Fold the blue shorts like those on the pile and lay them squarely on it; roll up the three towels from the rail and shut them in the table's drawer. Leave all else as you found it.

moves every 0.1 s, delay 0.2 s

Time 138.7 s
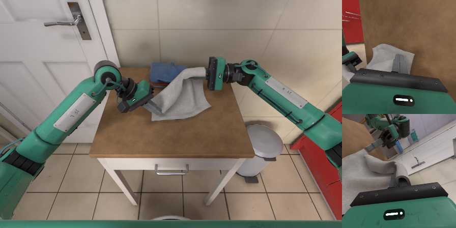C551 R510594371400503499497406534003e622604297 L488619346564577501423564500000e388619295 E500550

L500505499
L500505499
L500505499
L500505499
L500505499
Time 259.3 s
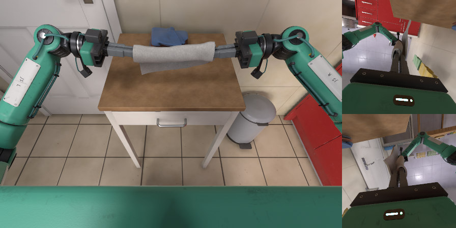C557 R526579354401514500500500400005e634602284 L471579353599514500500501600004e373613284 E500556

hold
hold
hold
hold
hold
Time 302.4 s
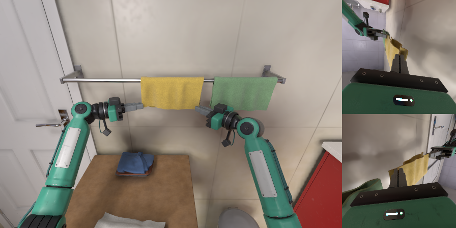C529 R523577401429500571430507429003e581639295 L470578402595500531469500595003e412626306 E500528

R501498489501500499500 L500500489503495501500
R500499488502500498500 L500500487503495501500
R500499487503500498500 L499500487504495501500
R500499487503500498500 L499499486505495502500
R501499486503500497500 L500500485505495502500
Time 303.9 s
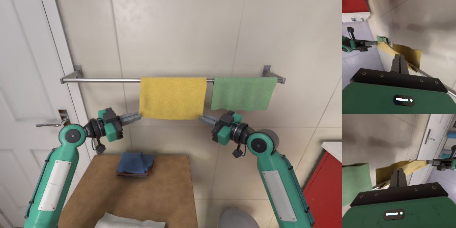C529 R525577382429500570434533433003e591644285 L469578382582500558446468577003e405642287 E500528

L500500495
R500499499
hold
hold
hold
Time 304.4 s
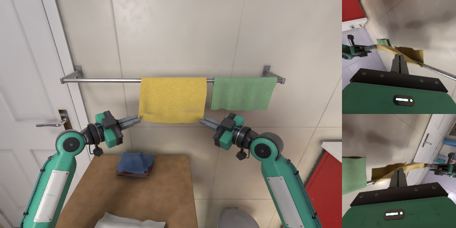C529 R525577378428500569437543435003e594644283 L469579378579500561445458572003e403644284 E500528

hold
R501498499
hold
hold
hold
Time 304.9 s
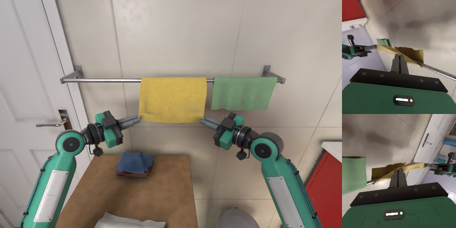C529 R525577378428500569437542435003e594644283 L469579378579500561445458572003e403644284 E500528

R500499498501500500500
hold
hold
R500499499
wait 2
R500499496501500499500 L500499497502499501500
R500500493503500497500 L500499493503498502500
R501500488506500494500 L500500487506498504500
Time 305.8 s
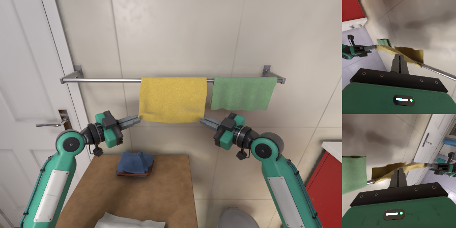C529 R525577377428500569437543435003e595644282 L469579377579500561445457571003e403644283 E500528

R501500483508499492500 L500500482509497507500
R501500479510499490500 L500500479512496509500
R500500477512499489500 L500500477513496511500
R501500477513499488500 L500501477513497512500
R500501478513499488500 L500501478513497512500
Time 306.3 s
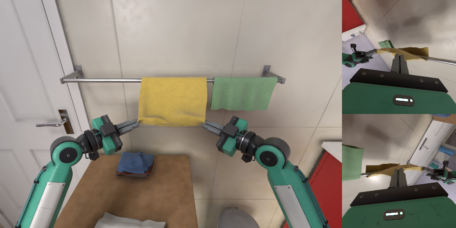C529 R525577369427500569446561443003e601645278 L469579369575500566448439559003e400646277 E500528

R500501479513499487500 L500501479514498512500
R500500480513499487500 L500500480514498512500
R500499480514500487500 L500500480514499512500
R500500480514500487500 L500500480514499513500
R500500481514501487500 L499501481514499513500
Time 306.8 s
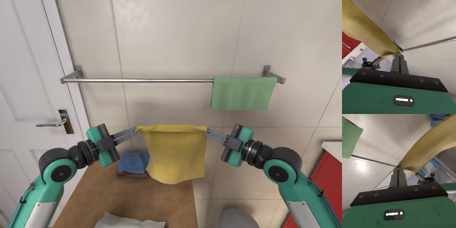C529 R526578359427500568463584460003e610643272 L469580359573500569462416540003e393647270 E500528

R500500482514501487500 L500501482513499513500
R500500485514501487500 L500500485513499513500
R500499487513500487500e518489494 L500499487514500513500
R500499490513499487500e519487496 L499500490514500513500
R500499492514499487500e519487497 L499500492514500512500
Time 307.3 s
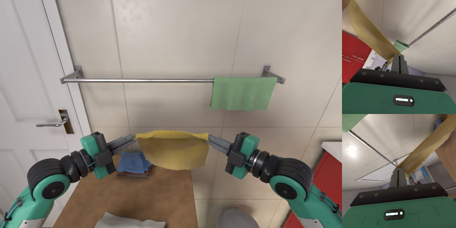C529 R526578351428500569484597483003e618640267 L469580351572500569484403517003e385644265 E500528

R500499493515499488500e518487496 L500499493515501512500
R501499494515498489500e518486496 L500499494515502511500
R501499494515497489500e520483495 L499499494515503511500
R500499495515497489500 L499499494515503510500
R500499495516496490500 L500499495516504510500
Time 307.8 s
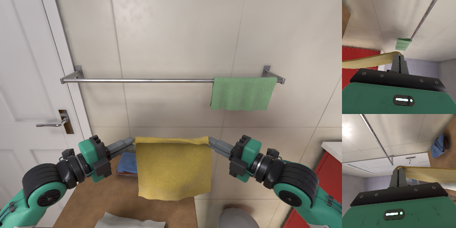C529 R526578348426498567504600507003e626634265 L469580348574498568503400494003e377640263 E500528

R500500495516495490500 L500500495516504510500e474476497
R500499496516495490500 L500499496516504509500e473472498
R500498496516496491500 L500499496516504509500e474470499
R501499496516496491500 L499499497516504509500e474466501
R500499497516495491500 L499500497516504509500
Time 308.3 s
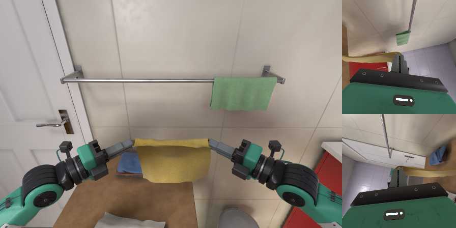C529 R526578346421494561520591535003e637623263 L469580346579493561519408465003e364629261 E500528

R500499498515495491500 L500500497516504510500
R500499498515496491500 L500499498515504510500e480461506
R500499497513496492500 L499499499512504508500
R500499498509497494500 L499499499510503506500e494486503
R500499499508498495500 L500499499509502505500
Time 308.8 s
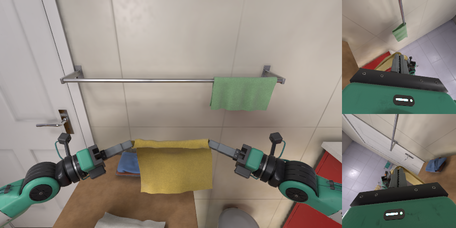C529 R526578345414491551530572563003e649598265 L469580345585492552530427438003e351607262 E500528

R500499499508498495500 L501499498508502504500e506511501
R501498499510497494500 L500499498510503505500
R500498498513495493500 L500499498514505507500
R499500497515494492500 L500499498516506508500
R499500498516494492500 L500499498517506508500
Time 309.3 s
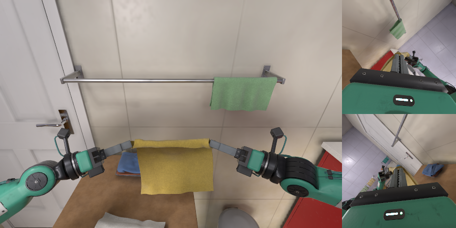C529 R526578345411491545533557576003e653576269 L469580345589491545533443424003e354613263 E500528

R500500498516493492500 L500499499517506507500
R500499498516492493500 L500499498517507507500
R500499498517492493500 L500499499517508507500e516514510
R499500498517492494500 L500499499517508506500
R500500499517492494500 L500499499517508505500
